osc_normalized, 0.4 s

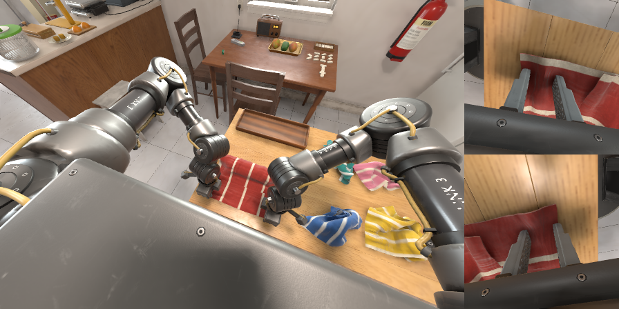R 292 -60 854, 0 0 -100, -100 -1 0, 31. L 292 190 854, 0 0 -100, 100 0 0, 32. Base. Camera 113 25 1495, 50 20 -84, 37 -93 0

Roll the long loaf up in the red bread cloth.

[-0.001, 0.001, 0.006, 0.000, 0.000, 0.000, 0.52, -0.002, -0.001, 0.001, -0.001, 0.007, -0.002, 0.54, 0.000, 0.000, 0.000]
